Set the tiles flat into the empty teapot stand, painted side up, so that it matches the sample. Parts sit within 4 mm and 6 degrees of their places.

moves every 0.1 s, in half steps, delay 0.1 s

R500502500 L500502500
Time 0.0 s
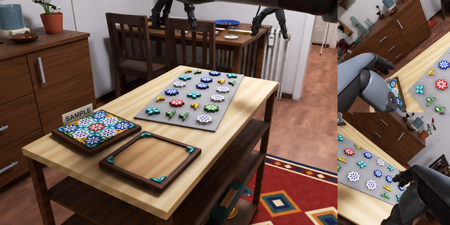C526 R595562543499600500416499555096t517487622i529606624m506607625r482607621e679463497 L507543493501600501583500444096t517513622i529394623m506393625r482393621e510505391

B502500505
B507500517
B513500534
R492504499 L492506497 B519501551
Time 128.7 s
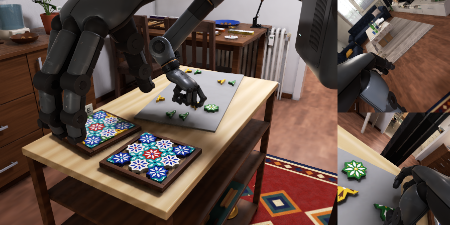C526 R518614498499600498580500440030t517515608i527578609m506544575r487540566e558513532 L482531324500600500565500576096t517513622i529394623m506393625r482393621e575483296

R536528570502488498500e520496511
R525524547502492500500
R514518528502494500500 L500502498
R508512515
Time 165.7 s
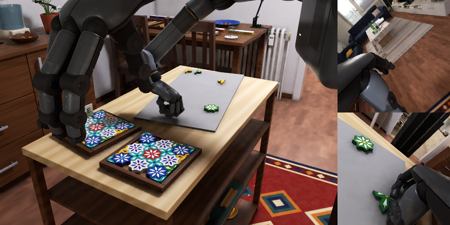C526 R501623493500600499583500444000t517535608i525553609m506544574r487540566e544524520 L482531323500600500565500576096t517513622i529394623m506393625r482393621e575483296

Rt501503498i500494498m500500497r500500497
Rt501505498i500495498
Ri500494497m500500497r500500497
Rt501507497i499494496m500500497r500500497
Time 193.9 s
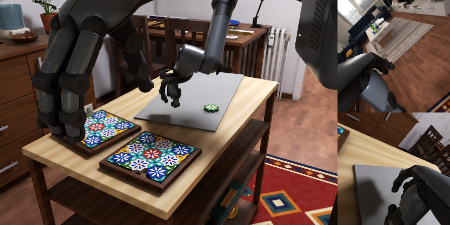C526 R502613502500600501463499593014t517525607i526568610m506544574r487540566e558514532 L482531324500600500565500576096t517513622i529394623m506393625r482393621e575483296

R529502627502530500500
R529502627502530500500e555474521
R527502627500530500500e546474514
R527500627500530500500
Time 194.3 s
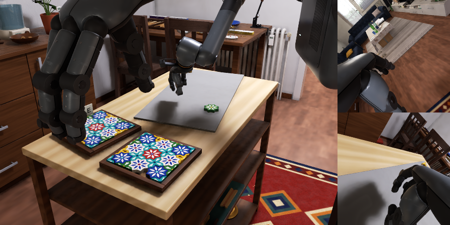C526 R508613533500600500487500599014t517525607i526568610m506544574r487540566e574508539 L482531324500600500565500576096t517513622i529394623m506393625r482393621e575483296

R527500627500530500500
R527500627500530500500
R529502627500530500500
R530502629500530500500e514490502
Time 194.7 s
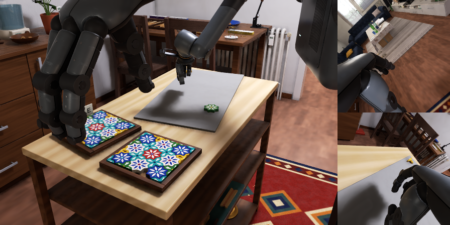C526 R514613561501600500510500600014t517525607i526568610m506544574r487540566e581507541 L482531324500600500565500576096t517513622i529394623m506393625r482393621e575483296

R527500627502530500500
R525498628502530500500
R529502627502530500500
R527504627502530502500
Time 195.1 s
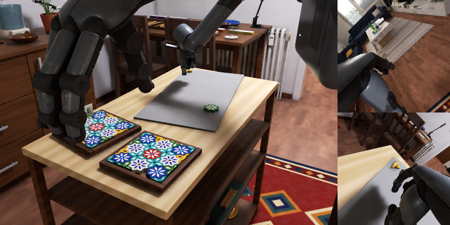C526 R520613585501600499529500596014t517525607i526568610m506544574r487540566e580508541 L482531323500600500565500576096t517513622i529394623m506393625r482393621e575483296

R527510624502530500500e462534491 L502502500
R523518614502526500500e451548484
R515522597502522500500
R514524573502516500500
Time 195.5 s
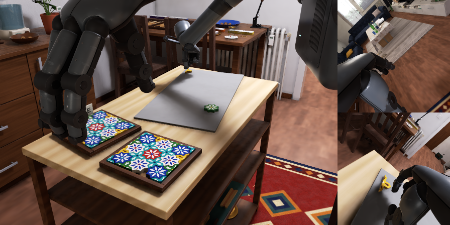C526 R526616613500600499550501586014t517525607i526568610m506544574r487540566e570521538 L482531323500600500565500576096t517513622i529394623m506393625r482393621e576483296

R509524549502512500500
R504518530
R502514514502504500500
R501510506
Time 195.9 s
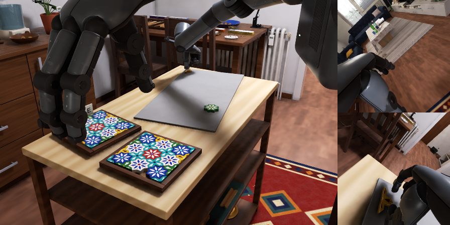C526 R527620620500600499555501583014t517525607i526568610m506544574r487540566e564533533 L482531323500600500565500576096t517513622i529394623m506393625r482393621e576483296

hold
L500502500
hold
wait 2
R498502502
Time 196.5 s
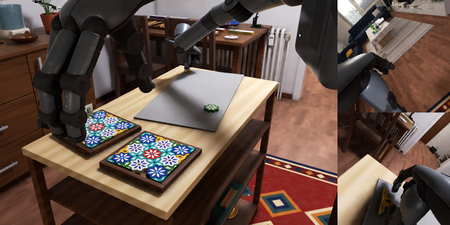C526 R528621620500600499556500583014t517525607i526568610m506544574r487540566e562536531 L482531323500600500565500576096t517513622i529394623m506393625r482393621e576483296

hold
R498504502
hold
hold
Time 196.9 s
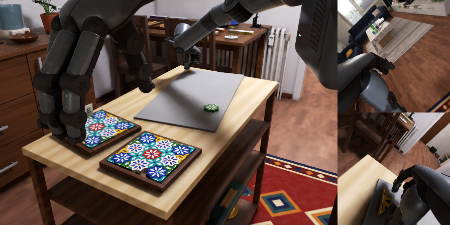C526 R527621620500600499556500583014t517525607i526568610m506544574r487540566e562537530 L482531323500600500565500576096t517513622i529394623m506393625r482393621e576483296

hold
R498512500t500505500i500494499e484536474
R500516500e484542468
Ri500495499e494518485
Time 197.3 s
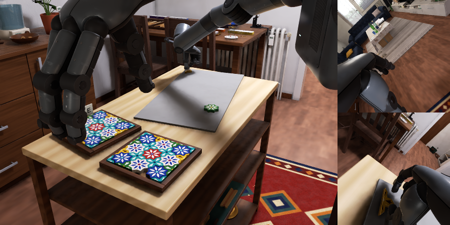C526 R527622620500600499556501583010t517527607i526564609m506544574r487540567e560543526 L482531323500600500565500576096t517513622i529394623m506393625r482393621e576483296

R501502504i500495500
Rt500501500i500496500
Rt500502500i500496500
Rt500503500i500495500
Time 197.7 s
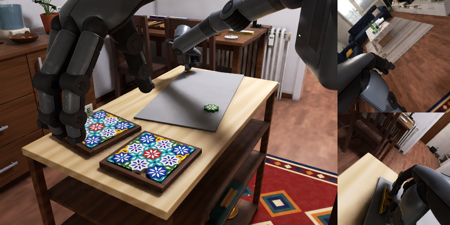C526 R528622620500600499556500583004t517530607i525559609m506544574r487540567e560543526 L482531323500600500565500576096t517513622i529394623m506393625r482393621e576483296

Rt500504500
Rt500504500i500495500
Rt500504500i500495500
R496500503t500504500e502490502
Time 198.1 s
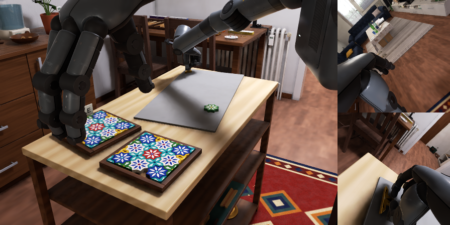C526 R528622620500600499556500583000t517535608i524553609m506544574r487540566e560543526 L482531323500600500565500576096t517513622i529394623m506393625r482393621e576483296

R494490503500498500500t500504500e517454534
R499480496t500504500
R501474480500498500500t500505500
R496474458498494500500t500501499i500498499
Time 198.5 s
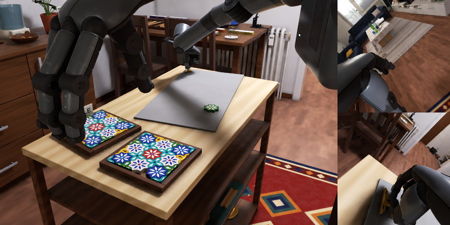C526 R527619619500600500555500584000t517539608i524551609m506544574r487540567e567529535 L482531323500600500565500576096t517513622i529394623m506393625r482393621e575483296

R487474435498488500500t501502498i500497498m500500498r500500498
R482480412498482500500m500500497r500500497
R475490388498478500500m500500497r500500497
R473500376498476500500t500502499m500500497r500500497
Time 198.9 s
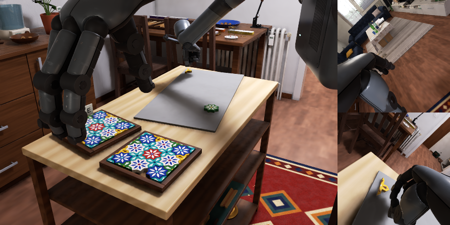C526 R525614607500600500548500588000t517539607i524550609m506544573r487540565e575516540 L482531323500600500565500576096t517513622i529394623m506393625r482393621e576483296

R470504371498476500500r500501498
R470506369498476500500m500500498
R468506371498476500500
R468506371498474498500r500500499
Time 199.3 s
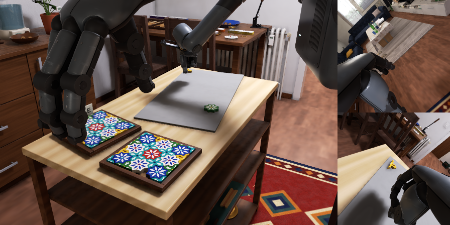C526 R519613580500600500532500595000t517539607i524550609m506544570r487541562e582510541 L482531323500600500565500576096t517513622i529394623m506393625r482393621e576483296

R470504371498476498500e490492497
R470504371498476500500e479496495
R470504371498476500500e473504494
R470504371498476500500i500498499e469512492
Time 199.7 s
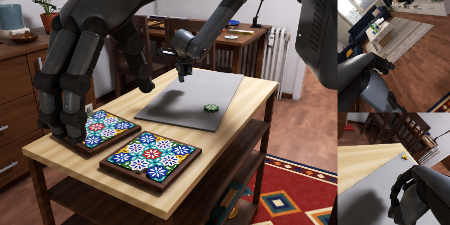C526 R512613548500600500512500599000t517539607i524550609m506544569r487541561e577510540 L482531323500600500565500576096t517513622i529394623m506393625r482393621e576483296

R470504371500474500500e462514491
R471504373500474500500e453518484
R471504373500476500500e447518479
R471504373498476498500e438520472
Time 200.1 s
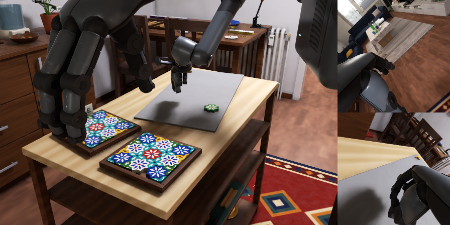C526 R506613521500600500493500600000t517539607i524550609m506544569r487541561e567514537 L482531323500600500565500576096t517513622i529394623m506393625r482393621e576483296

R472504371498476498500i500499499e435520466
R473502373500476500500
R473502373500476500500
R471502373500476500500e432524445
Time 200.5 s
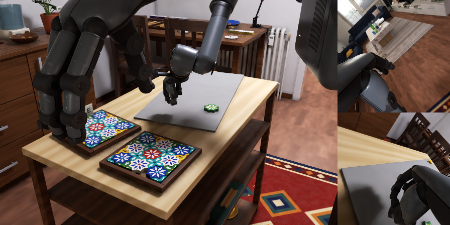C526 R501613497500600500477500597000t517539607i524550608m506544569r487541561e556519531 L482531323500600500565500576096t517513622i529394623m506393625r482393621e576483296

R471504373500476500500e433520438
R470504371498474502500e436524430
R471502373498474500500e441522425
R471500373500476500500e445518419
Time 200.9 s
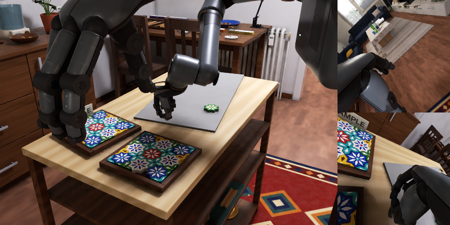C526 R494613465500600500458500591000t517539607i524551608m506544569r487541561e538526513 L482531323500600500565500576096t517513622i529394623m506393625r482393621e576483296

R473502373500476500500i500498499e450516414
R472502371498474502500e458516413
R471502373498474502500e463510408
R473502376498476500500
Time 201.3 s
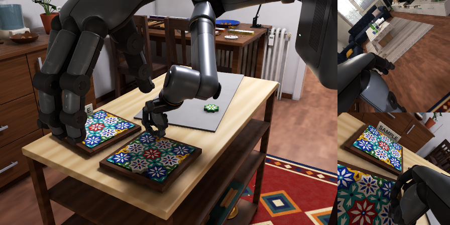C526 R488613438500600500442500581000t517539607i524550608m506544569r487541561e529530493 L482531323500600500565500576096t517513622i529394623m506393625r482393621e576483296

R475504388498480500500
R479510408500482502500
R485516431500486502500e494508442
R490520453498490500500e496504458
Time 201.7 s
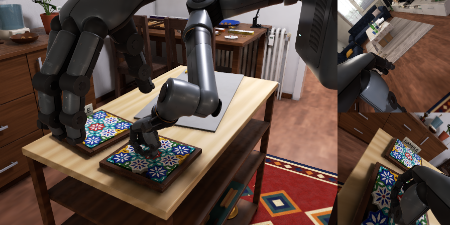C526 R483614417500600500431500573000t517539607i524550608m506544569r487541561e526533479 L482531323500600500565500576096t517513622i529394623m506393625r482393621e576483296

R493518475498494500500
R496512486
hold
R500504500
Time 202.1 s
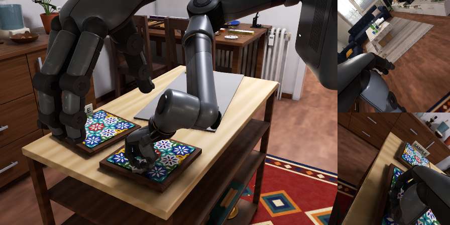C526 R482617410500600500428500569000t517539607i524550608m506544569r487541561e526535472 L482531323500600500565500576096t517513622i529394623m506393625r482393621e576483296

hold
Rt501501499
R500500502t500501499i500499499
R500490502t500497500i500504500m500500502r500500502
R501480506t500490502i501512501m500500504r500499504
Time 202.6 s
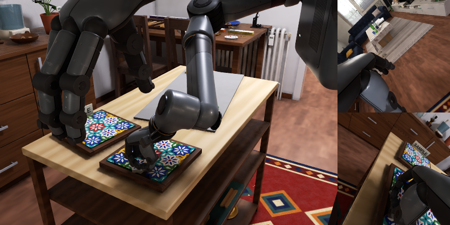C526 R482617410500600500428500569000t517539607i524551608m506544569r487541561e526535473 L482531323500600500565500576096t517513622i529394623m506393625r482393621e576483296

R505482522500504500500t500486502i501516501m500500505r500499505
R510490541500508500500m500500504
R515498565500512500500t500495500r500500502e504486556
R518500588500516500500t500499499e508484572
